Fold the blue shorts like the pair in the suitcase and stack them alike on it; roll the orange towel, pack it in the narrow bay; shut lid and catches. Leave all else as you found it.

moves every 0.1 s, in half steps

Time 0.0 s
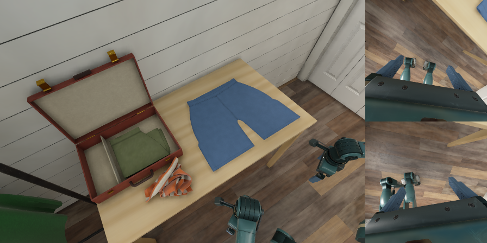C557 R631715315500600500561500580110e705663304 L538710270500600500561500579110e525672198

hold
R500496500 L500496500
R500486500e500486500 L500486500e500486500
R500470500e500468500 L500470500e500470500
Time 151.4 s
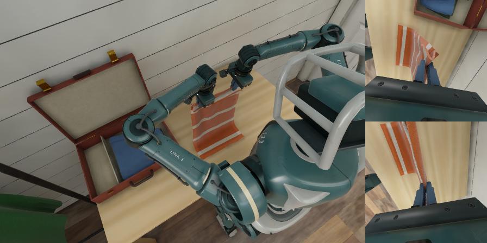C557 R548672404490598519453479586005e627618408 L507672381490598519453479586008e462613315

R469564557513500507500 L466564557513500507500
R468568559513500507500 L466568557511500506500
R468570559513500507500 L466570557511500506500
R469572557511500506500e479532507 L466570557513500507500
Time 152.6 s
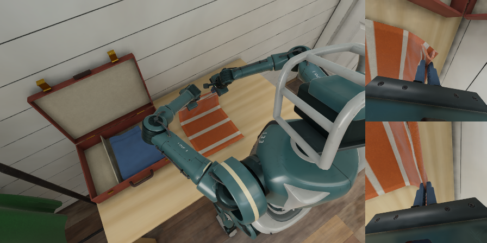C557 R529713438478589541457454578005e613641411 L488713416478589541458454578008e467637331

R477548542507500504500 L475548543507500504500
R477548542507500504500 L475548543507500504500
R477548545507502504500 L475548543507500504500
R478548543507502504500 L475546543508498503500
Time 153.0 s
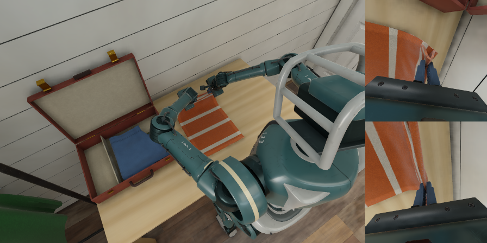C557 R524724447476586544458450576005e607648410 L483724425476586544459450576008e471645335

R478546541507500504500 L477544542508498503500
R479542539507500504500 L477542539507500504500
R480540536507500504500 L480540536507500504500
R482536534507500504500 L480536534508500503500
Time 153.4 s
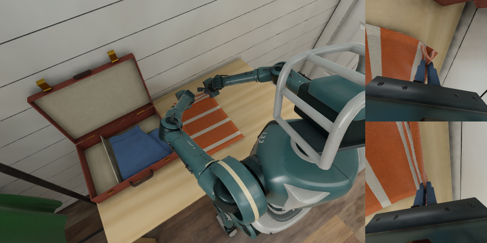C557 R520733455474584548459445573005e600656407 L479733433474584548460445574008e478653340

R484532529507502504500 L481532529
R487524524507502504500 L485524525506500503500
R491518520506500503500 L488518520507498504500
R496508513504500501500 L494510511
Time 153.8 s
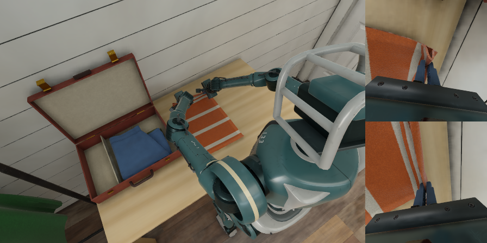C557 R517738460472581551461442571005e595662403 L476738437472581551461442571008e483660342

hold
R499500501
hold
hold
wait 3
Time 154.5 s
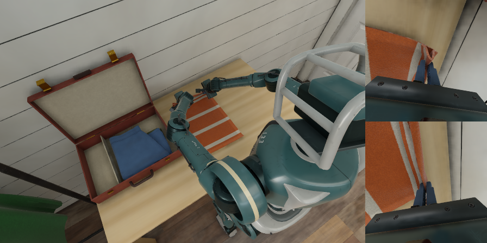C557 R517738460472581551461442571005e594662403 L476738438472581551461442571008e484660342

Re501494504 L499498501e496496501
Le494498500
R501498501e507504507 Le490502498
Re510508507 Le489504497
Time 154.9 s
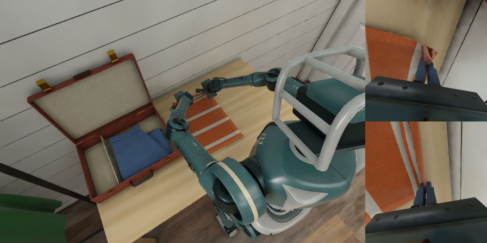C557 R517738460472581551461442571005e594662404 L476738438472581551461442571008e483660343

Re510512507 Le487508496
Re511512509 L500498500e486510494
R500498503e511514509 Le485512495
Re511516509 Le486514494
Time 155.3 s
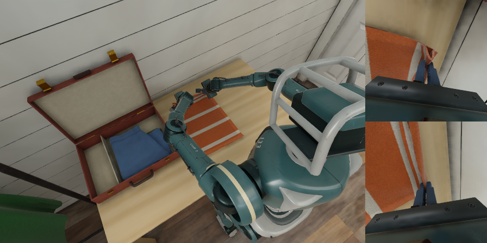C557 R517738460472581551461442571005e597665406 L477738438472581551461442571008e480662342

Re511516509 Le486514494
Re511516509 Le486516494
Re510518507 Le489518494
Re510518507 Le489516494
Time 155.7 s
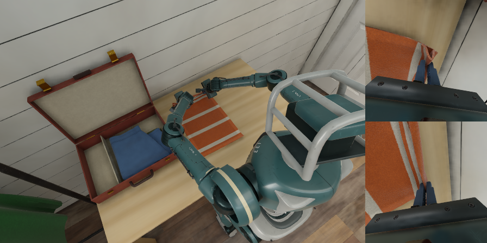C557 R517738460472581551461442571005e599669407 L476738438472581551461442571008e478666341

Re508518506 Le492516494
Re507518504 Le492516494
R499500501e506516503 Le494516494
R499500501e507514502 Le493512496
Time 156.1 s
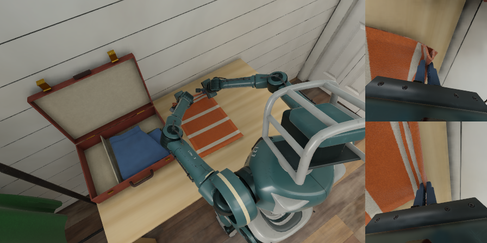C557 R517738460472581551461442571005e600672408 L476738438472581551461442571008e476669340

Re506512503 L500502500e494510497
Le497508497
R501502501
hold
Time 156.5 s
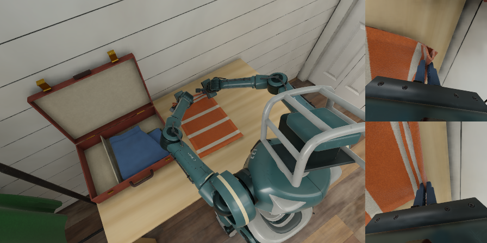C557 R517738460472581551461442571005e601674408 L476738438472581551461442571008e476671339

hold
hold
hold
R500500500504500501500 L499502499501500501500
R500500500510500504500 L499502499510500504500
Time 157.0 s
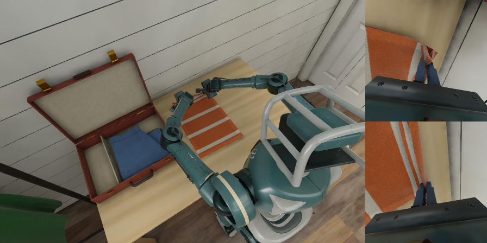C557 R517738460472581552461441571005e601674408 L476738438472581551461441571008e476671339

R501500499517500509500 L500500497518500510500
R503500494521500513500 L501500496522500512500
R504500493521500513500 L503500494522500512500
R504502493522500512500 L504502493522500512500
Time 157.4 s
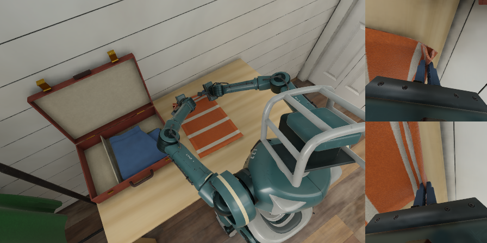C557 R518738459466571562466430562004e605674410 L477738437467571562466430562008e473671337

R503502492522500512500 L503502492521500513500
R504502490522500512500 L503502492521500513500
R506502492521500513500 L503500492522500512500
R506500492521500513500 L503500492522500512500
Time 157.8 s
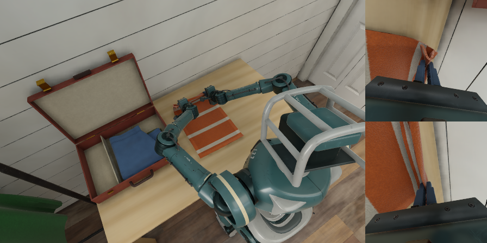C557 R519739457461557572473418550004e609678410 L478738435461558572472418551008e470674334

R504500493522500512500 L504500493522500512500
R501498496521500510500 L503498497520498512500e507500507
R501498496518500510500 L507500499518500510500e535454533
R501496499514500509500 L503494500517500509500e547428540
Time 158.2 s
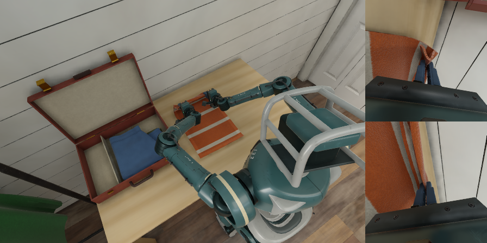C557 R519738456457543579479410538004e611683410 L479739434457544579479410539008e472672336

hold
R499500499
hold
R500500500
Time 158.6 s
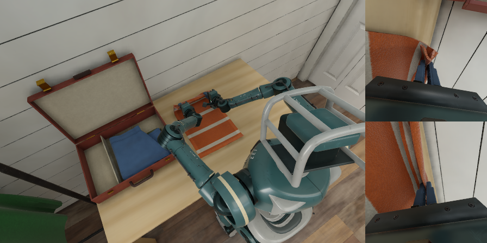C557 R519738456456540580481408535004e611684410 L478738434456540580480408535008e476667339

hold
R501502499 L500500497
R504504496499500499500 L501504496497500500500
R506508492497500497500 L503508492496500499500e494506497
R506508492494500497500 L506510489494500497500e490508493
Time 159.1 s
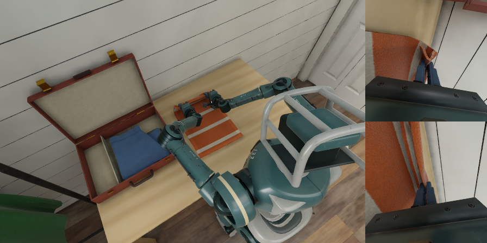C557 R520739455457542580480409537004e611684410 L479739433456542580480409537008e475667339

R506512489494500497500 L506510489494500497500e489510491
R506510492494500497500 L504510490494500497500
R504510493494500497500 L503510492494500497500
R503510494493500496500 L503512494494500497500
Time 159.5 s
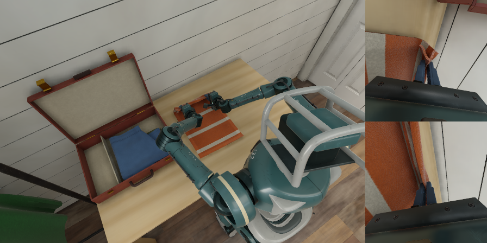C557 R521741453458546578478411541004e612684410 L480741431458546578478411541008e474668337

R503512494493500496500e496488501 L501512496493500496500
R501510496493500496500e497492500 L503512497492498494500
R501510499492500494500e497494500 L501510496492500494500e494508497
R503512500490500496500 L503510497492500494500e493512496
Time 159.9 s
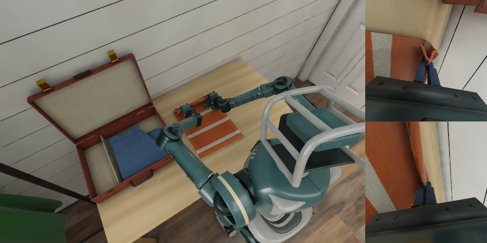C557 R522743452459552575475415546004e611682410 L481743430459552575475414545008e473668337

R500512497490500496500 L499514496490500496500e493508493
R503508497492500494500 L500506500492500497500
R503504497493500496500 L501504499493500496500
L501502499
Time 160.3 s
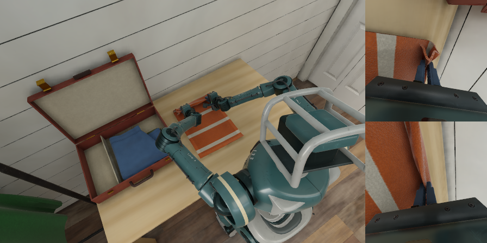C557 R522745452461558572472418550004e611682411 L481745429461557572472418550008e473669337

R500502500
R500502500499500499500
hold
hold
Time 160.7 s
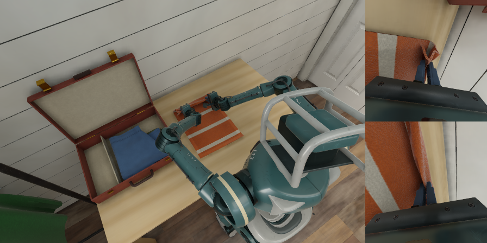C557 R522745452461558571472419551004e611682410 L481745429461558572472418550008e473669337

R500498500500500500510 L499500499499500499505
R500496500500500500514 L499498499497500500510
L500496500
R501496499 L501494499500500500500
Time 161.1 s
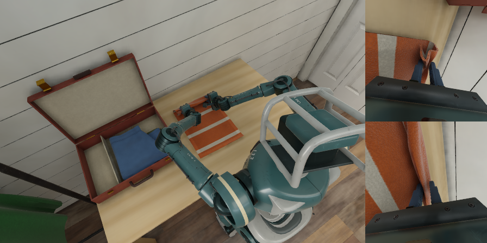C557 R522745452461558571472419551018e611681411 L481745429461558571472419551018e473669337

R503494494 L503494494
R504494493499500499500 L504494493
R507494487 L507494487499500499500
R509496483499500499503 L509496483497500500503
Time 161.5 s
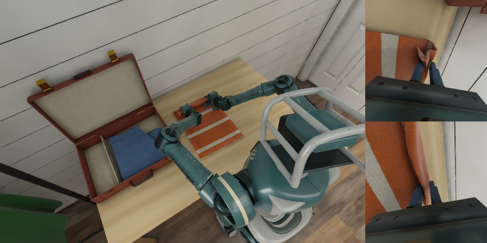C557 R523744450461559571471419552018e612680411 L482744428461559571471419551018e472667336

R510496479497500500500 L510496479497500500500
R512494478 L515496478499500499500
R512494478499500499500 L512494478499500499500
R512494478499500499500 L512492478499500499500
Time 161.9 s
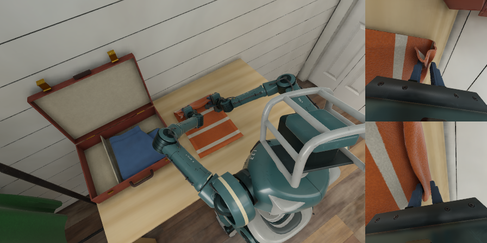C557 R525743446462560570471420553021e615680411 L484743423462560570471420553021e470666334

R512492480 L510492482
R510490485497500500508 L510490485499500499508
R507484487496500499500 L509484486494500497500
R506476489494500497515 L507476487493500496515
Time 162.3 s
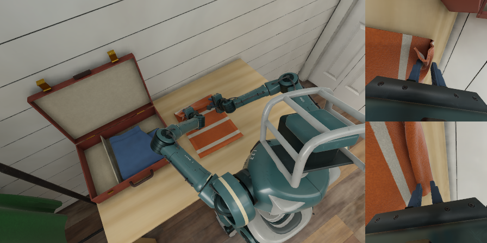C557 R527740442462562569471421554021e617678412 L486740419462562569470421554029e469663332

R506466489493500496500e504466501 L506466489493500496500e502464493
R506458489492500494522 L506460489492500497507
R506454489493500496500 L507454490492500497500
R506456492493500496513 L506454492493500496507
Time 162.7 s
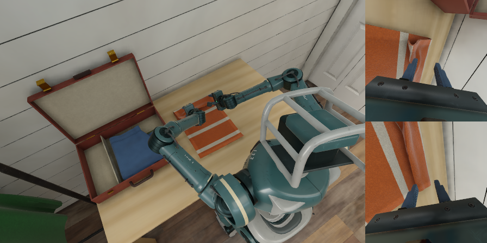C557 R528732439464566565468425558043e618671412 L488732417464566566468425558043e469655330

R504462496493500496500 L503462492493500496500
R501470496493500496500 L503472494493498496500
R501484496 L501484499
L500494500
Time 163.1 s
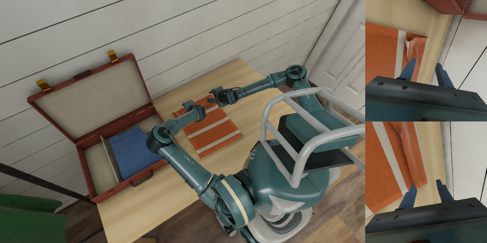C557 R529726438466570563466429561050e620667412 L488726416466570562466429561050e469650328

hold
hold
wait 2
B504500500
B512500500
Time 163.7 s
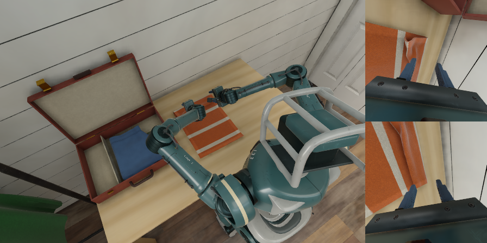C557 R529725439466570563466429561050e619667412 L488725416465570563466429561050e469650328

B519500500
B518500500
hold
hold
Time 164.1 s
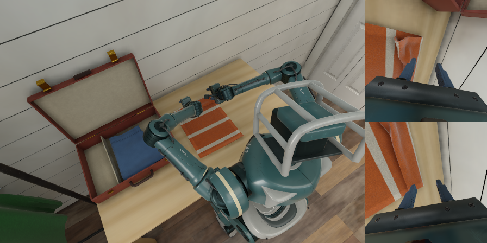C557 R526726445466570562466429561050e616667418 L485726422465570562466429561050e466650334

hold
R499506501492500494504 L500506500490500496506 B501500500
R499514504480500488509 L499514504480500488511
R496516504476500487500 L500516506476500487500
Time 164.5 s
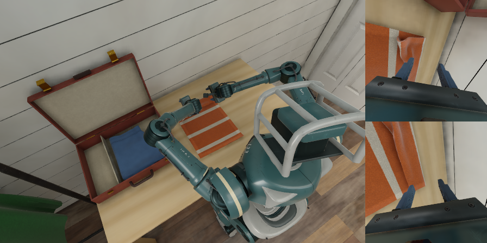C557 R525727445469577556463436567059e615666418 L484728422469577556462436567061e466650335

R497516503476500487504 L501518501476500487506
R496518504476500487500 L503518503476500487500
R496520507476502487505 L501520507476500487506
R496522507476502487500 L501522507476500487500
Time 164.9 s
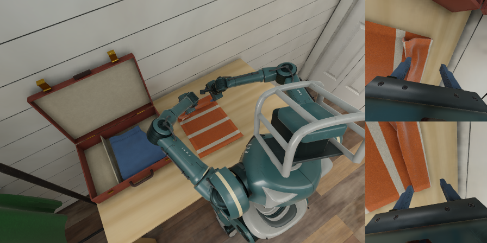C557 R525731446478588541458453577068e611667417 L485731423477588541457453577073e468653337

R494520506478500488504 L500522506476500487506
R493520507478500488500 L500522506476500487500
R494520506478500485505 L500520506476500487505
R494518506478500485500 L501518504476500487500
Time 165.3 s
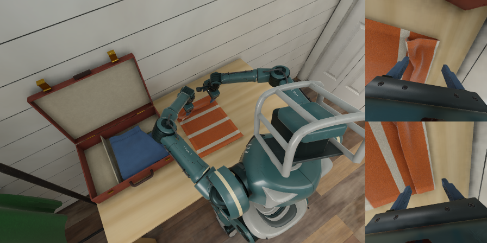C557 R523735447486596526454471584077e604670416 L485736425486596525454471584084e471659342

R496518504476500487504 L501516504478500485506
R497516503476500487500 L503516503478502485500
R497514503476500487505 L501514501478500488506
R499510501479500487500 L503512500478500488500
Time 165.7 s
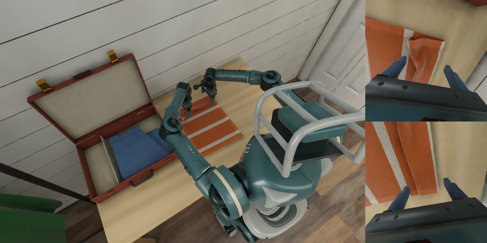C557 R522738447495600508452491587086e594674413 L485739425495600509452490587096e476665347

R500508500480502488500 L503508500478500488500
R501504499487502493500 L503504500486500491500
R500502500494500497500
hold
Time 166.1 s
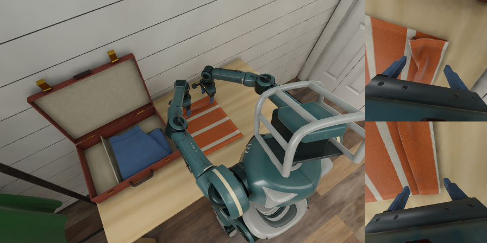C557 R522739447500600500452500588086e587676411 L486740425500600500452500588096e481670351

hold
R499508501 L496508499499500501503
R500514503499500499500 L494516497497500500506
R500522503 L496522496
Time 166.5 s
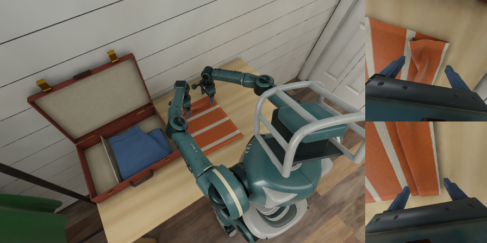C557 R522741448500600499452501588086e586677410 L485742425500600499452501588102e481671352

R499524504499500499500 L494524497499500499503
R497522503499500499500 L494522497
R499520501 L494522497499500499500
R500518500 L497518497
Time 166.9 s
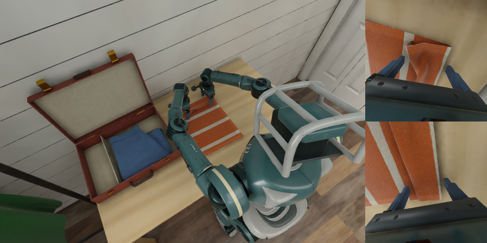C557 R522746448501600498452502588086e583680408 L484747424501600498452502588105e482674352

R500516500 L500516500
R500514500 L501514501
R500514500 L500514500
R500510500 L500510500
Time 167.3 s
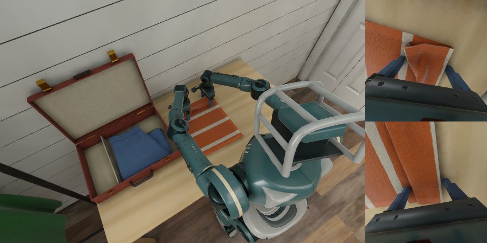C557 R522749448501600498452502588086e583682408 L484749424501600498452502588105e482676352

R500508500 L500508500
hold
hold
hold
R500500500
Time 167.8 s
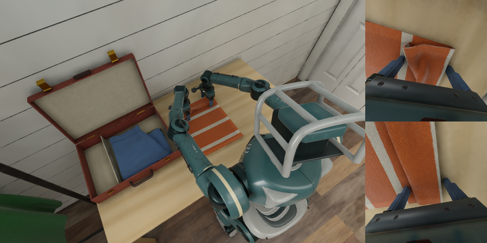C557 R522749448501600498452502588086e582683407 L484750424501600498452502588105e482677352

R499496501500500500500 L499498501500500500493
R499496501 L497498503
L497498506500500500487
L498500507
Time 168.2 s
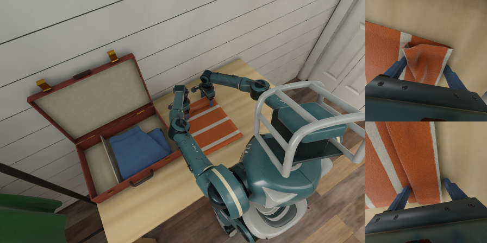C557 R522749448501600498452502588086e582682407 L484750425501600498452502588092e483677353

R501500501501500501500 L498500507501500501492
L496500507501500501493
R500500500501500501492 L496500507500500500494
R497500503 L496500507500500500500
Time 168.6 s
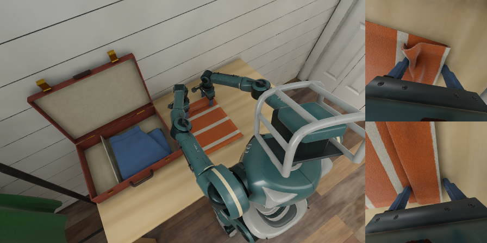C557 R522749448500600499452501588079e583682408 L483750426501600498452502588078e485678354

R497500506500500500489 L496500507500500500491
R496500507 L496500507
R496500507500500500492 L497500506501500501492
R497500506 L497500506
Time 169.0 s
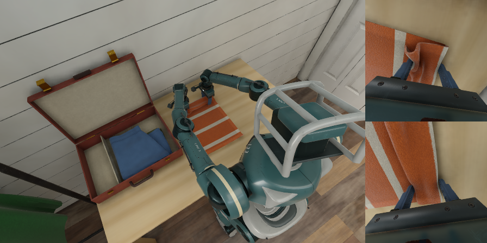C557 R521748450500600499452501588064e581683406 L482750428500600499452501588064e488679355

R496500504501500501494 L496498507501500501494
R496500507 L496500507
R497500508501500499493 L496500507500500500493
R497500506501500499500 L497500506
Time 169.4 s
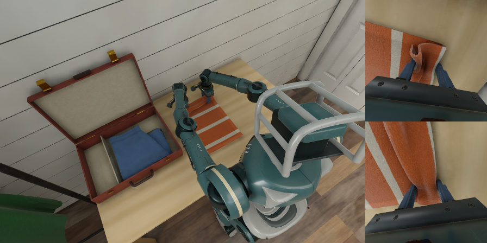C557 R520748451500600500452501588051e578683405 L481750429500600499452501588051e491680356

R497500506501500501494 L497500506503500500494
R497500508 L498500507
R497500508 L496500507
hold
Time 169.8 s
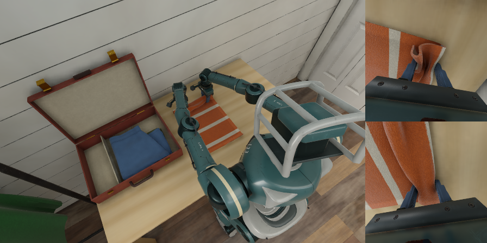C557 R520748452500600500452500588045e576683403 L481750430500600500452500588045e493681357

L499500501
hold
hold
R499500501503500500497 L499500501501500501497
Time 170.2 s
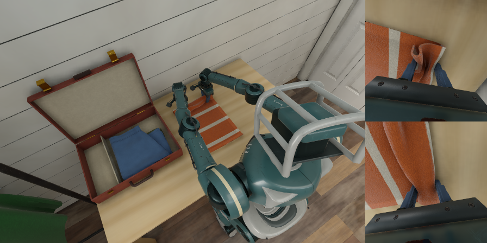C557 R520748452500600500452500588045e575683403 L481750430500600500452500588045e494682357

hold
R499500504504500501497 L497498503503500503497
R499500504 L497500506
R499500504503500503497 L497500506504500501497
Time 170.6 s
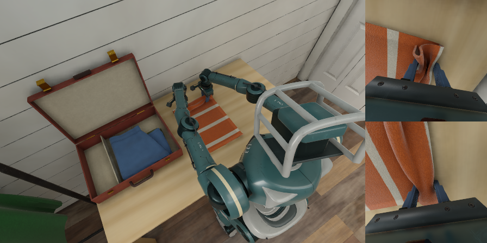C557 R519748453499600502452497588036e577683404 L480750431499600502452497588037e493681357

R497500503503500503500 L500500503
R499500504504500501497 L497498503504500501497
R499500504504500501500 L500500503504500501500
R499500504507500504497e524488516 L497498503507500504497
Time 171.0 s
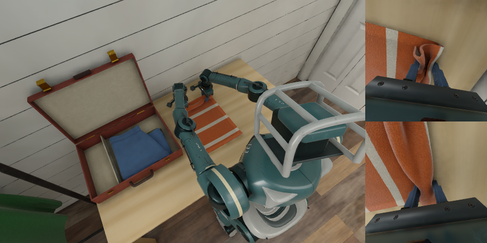C557 R519748454497600505452494588030e579683405 L480749432497600505452494588031e490680356

R499498501513500507500 L497498503513500507500
R500498500514500509497 L500498500514500509497
R500498500514500509500 L501498499514500509500
R500498500520500512497 L500498500520500512497
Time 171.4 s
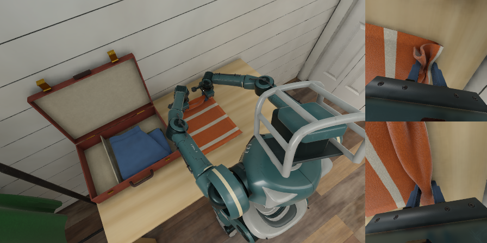C557 R519748454491598516453482586025e588680410 L480749432491598516453482586026e481675352

R499498499525500515500 L499498499525500515500e461460474
R500498497527500516497 L500498497528500515497
R501500496527498516500 L500498497528500515500
R503500494528498515497 L501500496528500515497
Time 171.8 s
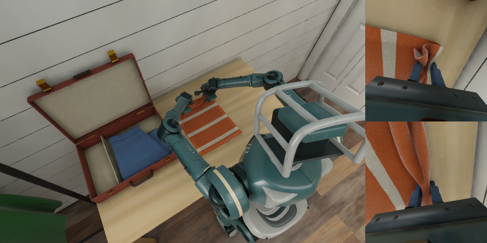C557 R519747453481592535456460580019e598676415 L480748431480591535456460580022e474667346

R503500492528500515500 L503500494528500515500e478486480
R502500493527500516497 L503500494527500516497e478504483
R503500494527500516500 L503500494525500515500e478512483
R503498494527500516497 L503500494528500515497
